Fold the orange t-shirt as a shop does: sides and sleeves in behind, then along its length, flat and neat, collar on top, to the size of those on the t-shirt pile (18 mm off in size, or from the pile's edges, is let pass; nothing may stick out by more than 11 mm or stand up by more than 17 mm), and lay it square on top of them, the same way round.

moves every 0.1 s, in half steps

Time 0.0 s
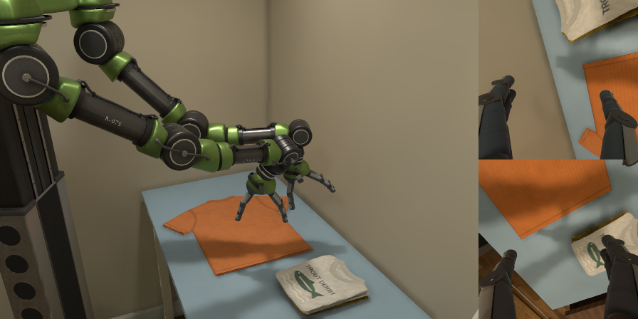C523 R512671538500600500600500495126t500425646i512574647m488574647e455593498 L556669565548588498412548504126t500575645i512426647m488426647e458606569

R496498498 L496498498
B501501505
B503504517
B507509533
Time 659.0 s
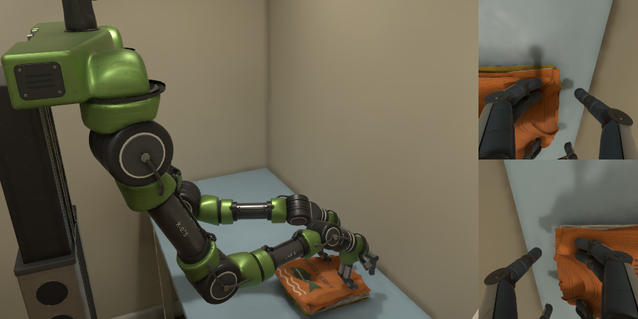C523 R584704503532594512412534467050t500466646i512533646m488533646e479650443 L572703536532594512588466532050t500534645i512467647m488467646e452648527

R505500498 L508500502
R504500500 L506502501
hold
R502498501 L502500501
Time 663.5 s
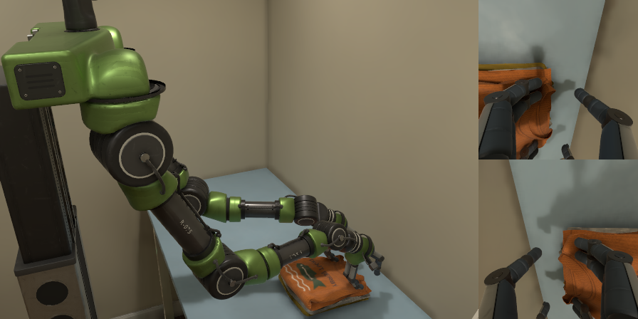C523 R588705503532594512412534467050t500466646i512533646m488533647e482648445 L578705537532594512588466532050t500534645i512467647m488467647e458645527

Ri500501500
Lm500501499
hold
Ri500500501
R500496500m500501500 L498496499m500500499
R500492500 L500492500
R500488500t500499500i500501500 L500488500t500501500i500499500m500499500
R498484499m500501499 L499484502
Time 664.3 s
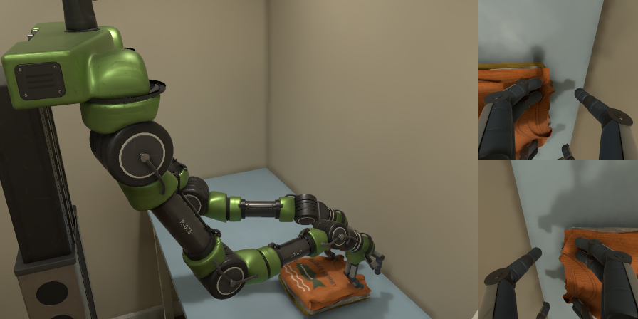C523 R589704503532594512412534467051t500465646i512534647m488534647e482648445 L578704537532594512588466532050t500534645i512467647m488467646e458645527

R498482499 L497482501t500502500i500498500m500498500
R497480501t500499500m500501500 L497480501m500498500
R497480501t500498500i500501500 L498480499t500502500i500498500
R497478501t500497500i500502500m500503501 L498478499t500502500i500498500m500498500
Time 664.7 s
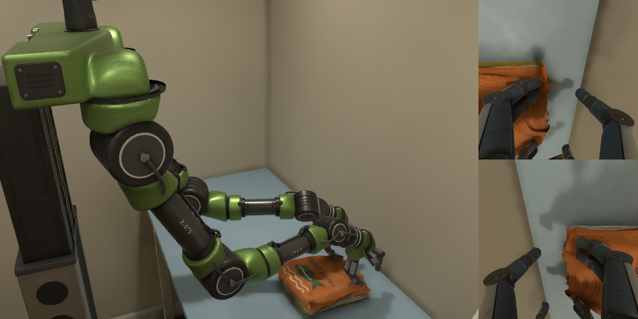C523 R589701503532594512412534467054t500464646i512535647m488535647e482648445 L578701537532594512588466532054t500536645i512465647m488465646e458645527

R496478498t500499500m500501500 L496478498
R493478497499500502500t500495500i500505500m500505500 L490476498499500502500t500505500i500495500m500495500
R485476493498500504500t500499500i500502500m500501500 L484476497498500504500t500502500i500498500m500498500
R480474491497500505500t500492500i500508500m500508500 L476474495497500505500t500508500i500492500m500492500
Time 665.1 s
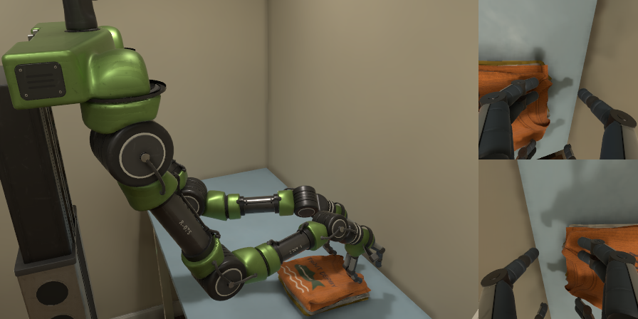C523 R587697503531595511412533467060t500461646i512538647m488538647e481649445 L576697537531594511589467533060t500539645i512462647m488462646e457646527

R474474490497500507500t500499500i500502500m500502500 L470474493497500507500t500502500i500498500m500498500
R470474488496500509500t500491500i500509500m500509500 L466474493496500509500t500509500i500491500m500491500
R468476488496500509500t500498500i500502500m500502500 L464476492496500509500t500501500i500498500m500498500
R467480485496500509500t500490500i500509500m500510500 L462478491496500509500t500509500i500491500m500491500
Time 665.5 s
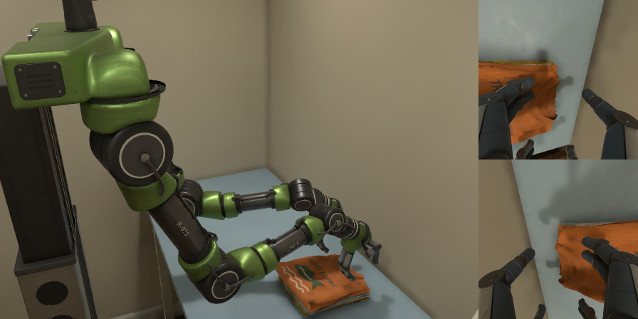C523 R583693501526596509410528466072t500455646i512544647m488544647e479650443 L571693536526596509590472533073t500546645i512456647m488456646e454647527

R467482485496500509500t500498500i500502500m500502500 L465482490498500510500t500501500i500498500m500498500
R469484486496500509500t500490500i500510500m500510500 L465484490498500510500t500509500i500491500m500491500
R468486488498500508500t500497499i500503499m500503499 L465486490496500509500t500502500i500498500m500498500
R468488488498500508500t500490499i500511499m500511499 L465486490497500507500t500509500i500491500m500491500
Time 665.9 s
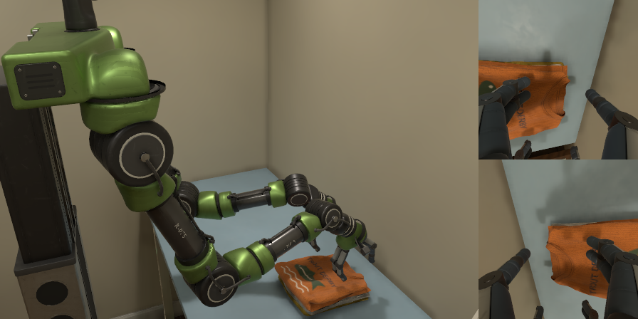C523 R577691499521597508409523465087t500447646i512551647m488551647e477651442 L565690534521597507591477534085t500552645i512449647m488449646e451649527

R466488487497502507500t500497500i500503500m500503500 L465488490497500507500t500503500i500498500m500498500
R467486485497502507500t500490500i500510500m500510500 L463490489497500507500t500509500i500491500m500491500
R466488484497500507500t500498500i500501500m500501500 L461490489497500507500t500503500i500498500m500498500
R464490483497500507500t500492500i500509500m500508500 L461488489498500508500t500509500i500490500m500490500
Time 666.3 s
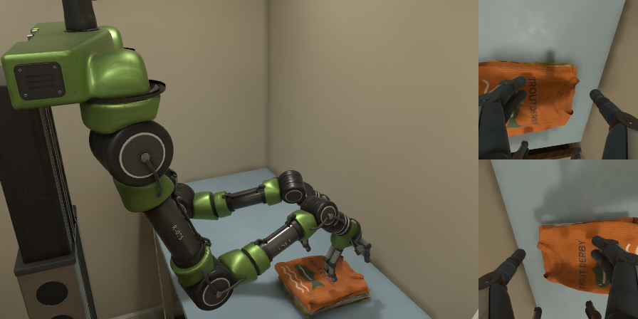C523 R572689496517598506408518466101t500440646i512558647m488559647e474652441 L559689532517598506592482534099t500559646i512443647m488443647e448650527

R464490483497500507500t500498500i500503500m500502500 L461490489498500508500t500503500i500497500m500497500
R463490485496500509500t500492500i500509500m500509500 L459492490498500510500t500509500i500490500m500490500
R461492484498500510500t500498500i500502500m500503500 L459492490496500509500t500503500i500497500m500497500
R461494484498500508500t500493500i500507500m500507500 L459494490497500507500t500507500i500492500m500492500
